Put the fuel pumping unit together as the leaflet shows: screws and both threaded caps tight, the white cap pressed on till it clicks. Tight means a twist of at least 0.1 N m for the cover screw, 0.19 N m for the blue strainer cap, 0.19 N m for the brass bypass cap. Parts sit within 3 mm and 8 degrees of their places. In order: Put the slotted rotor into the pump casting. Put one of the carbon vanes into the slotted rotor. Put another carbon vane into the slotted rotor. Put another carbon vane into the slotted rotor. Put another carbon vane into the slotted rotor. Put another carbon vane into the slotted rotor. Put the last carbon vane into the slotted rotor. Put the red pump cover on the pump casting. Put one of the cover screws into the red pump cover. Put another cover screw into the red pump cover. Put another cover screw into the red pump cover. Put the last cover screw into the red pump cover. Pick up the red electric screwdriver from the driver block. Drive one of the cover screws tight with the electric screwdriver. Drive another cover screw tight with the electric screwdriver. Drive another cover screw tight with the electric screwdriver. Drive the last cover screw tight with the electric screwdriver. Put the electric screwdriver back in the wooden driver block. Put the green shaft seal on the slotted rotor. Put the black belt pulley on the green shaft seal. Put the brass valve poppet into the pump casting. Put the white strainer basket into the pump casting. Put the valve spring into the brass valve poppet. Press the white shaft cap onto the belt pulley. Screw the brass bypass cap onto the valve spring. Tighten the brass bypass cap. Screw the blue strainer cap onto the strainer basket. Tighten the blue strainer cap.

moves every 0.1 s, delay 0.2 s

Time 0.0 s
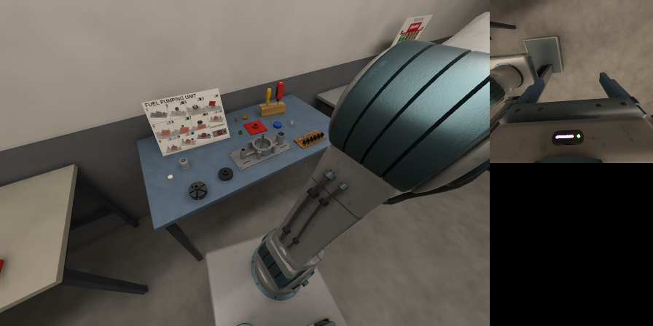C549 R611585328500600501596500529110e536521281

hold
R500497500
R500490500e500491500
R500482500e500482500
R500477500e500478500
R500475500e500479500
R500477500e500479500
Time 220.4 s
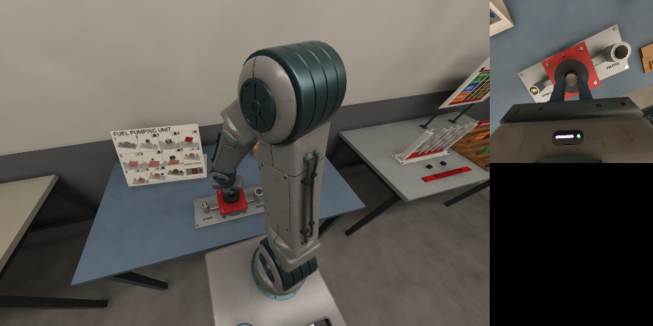C549 R486658347502597524599500490023e514525299

hold
hold
hold
R500502500
R500499500
hold
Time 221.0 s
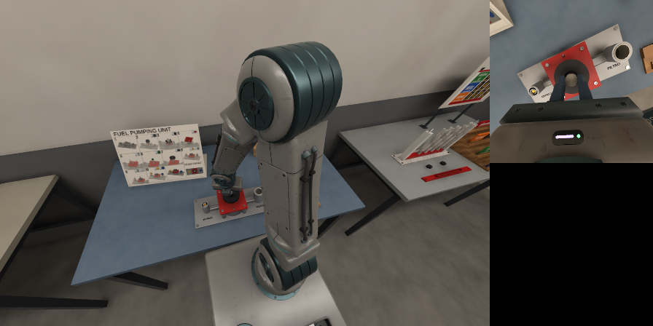C549 R486659347502597525599501490023e514525300

hold
R500498500500500500514
R500498500500500500513
hold
hold
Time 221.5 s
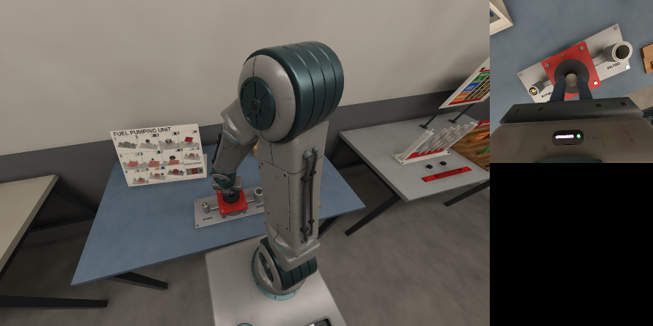C549 R486658347502597524600501490036e515525299

hold
hold
hold
R500493505500498500535
R500487512499495499500
R499492526498487498500
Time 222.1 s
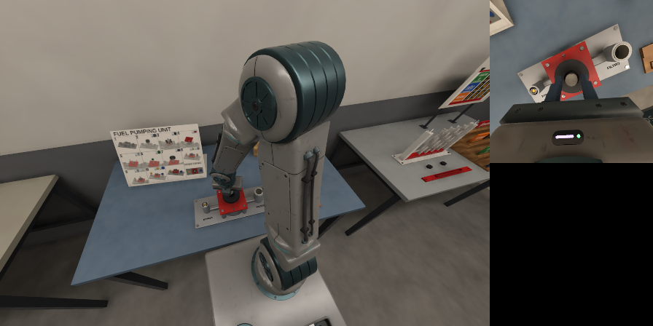C549 R486658347502597524600500490037e516525299

R498502540497480498500
R498508549497477498500
R499509551497476497500
R499510549497476497500e516521549
R499511549497476497500
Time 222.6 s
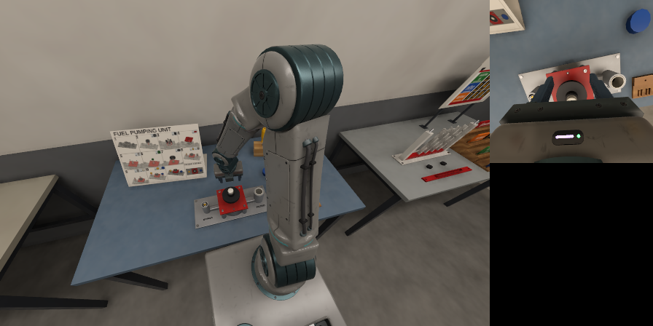C549 R485657366498598520598498521071e520530315

R499512550497476498500
R499513549497475498500
R499513549497475497500
R499514549497476497500
R498515548497476498500
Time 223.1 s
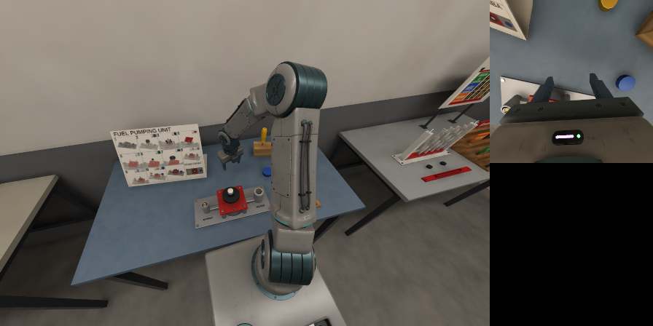C549 R484664393495599512578496563071e529546340

R499516548498476498500
R500516548498476497500
R499517547497476497500
R499520544497476497500e496553529
R499522540498478498500
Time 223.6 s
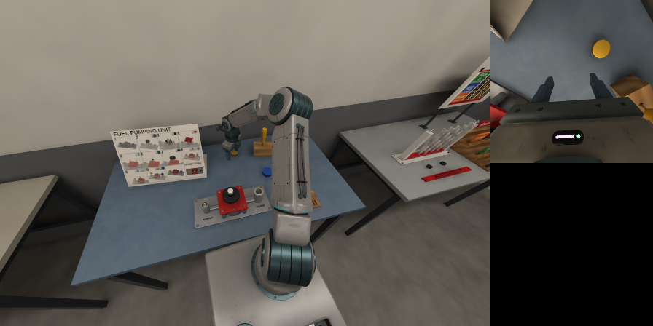C549 R484672419496600504542498591071e531570359

R499521529499483498500
R499517517499488498500
R499509507500493499500
R500503502
hold
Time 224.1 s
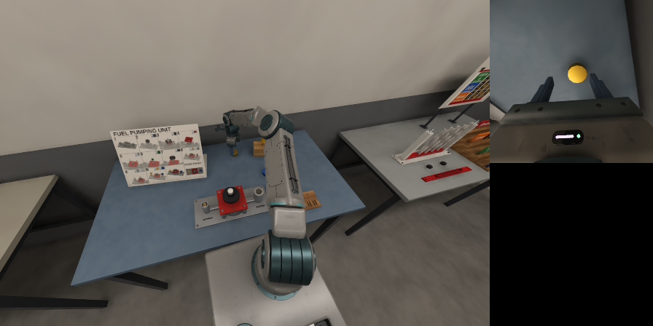C549 R484683435499600499511502599071e528589367

hold
hold
hold
hold
R501502502500495500500
R502505503500490500500
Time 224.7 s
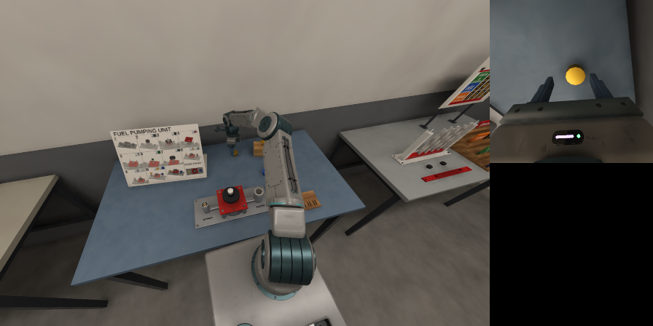C549 R484683435499600499510501600071e527589367

R502507504500488500500
R502507504500487500500
R501508503500490500500
R501510502500494500500
R500513501
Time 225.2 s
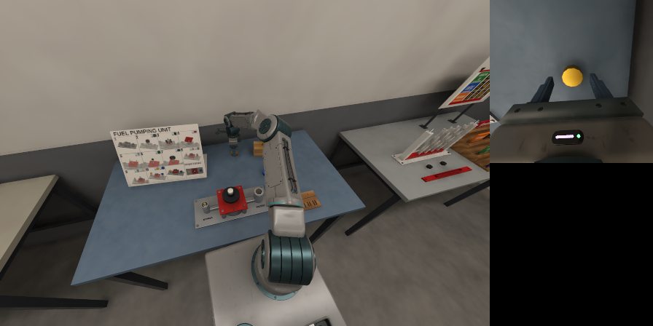C549 R485687437499600499490501599071e528593368

R500513501501499500500
R500509500
hold
hold
R500499500500500500460
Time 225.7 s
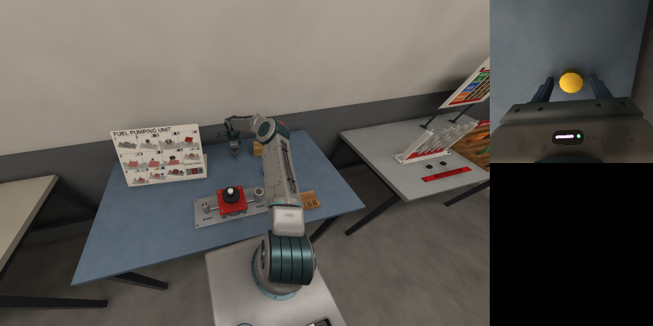C549 R485692437499600500487500599071e527596369

R500499500500500500460
R500500500500500500460
R500500500500500500490
R500500500500500500490
R500500500500500500490
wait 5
R499490493500493500500
R496480484500485500500
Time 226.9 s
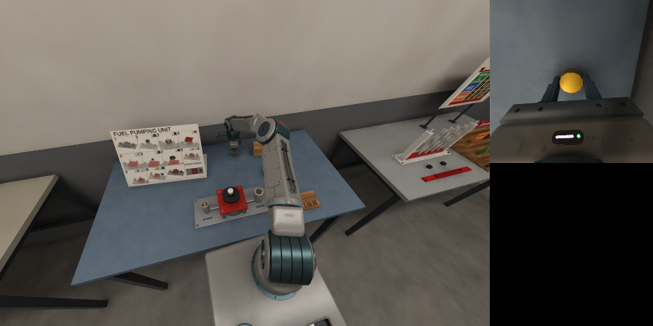C549 R485691437499600500487500599044e527596369

R492477469500474500500
R487480455499463500500e519469489
R486482449500458500500
R486483448500457500500
R485484448499457500500
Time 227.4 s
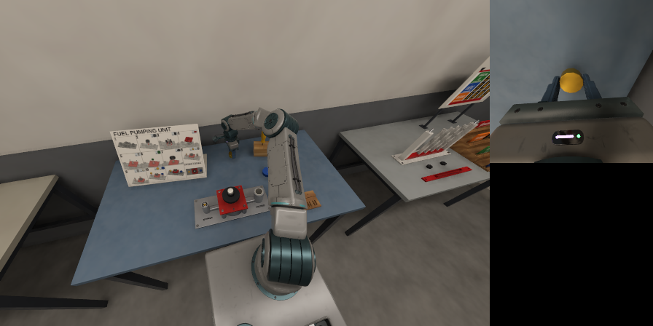C549 R480682422499600500444500583044e535580364

R485486448499457500500
R486486448499456500500e510483490
R485486447499456500500e509486491
R485487447500457500500e506487491
R485488447500457500500
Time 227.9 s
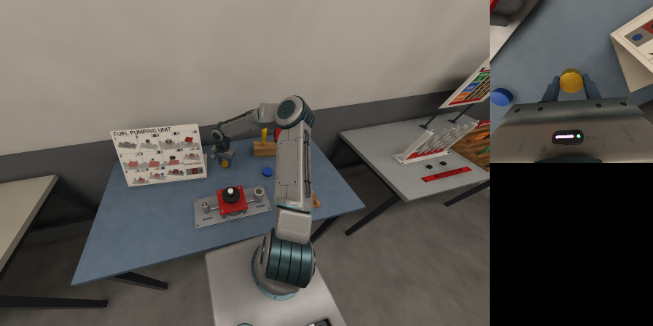C549 R473674393499600499401499516044e540569357

R486489447499457500500
R485490448499457500500
R485491447500458500500
R485492447500458500500e494498500
R485494448499458500500
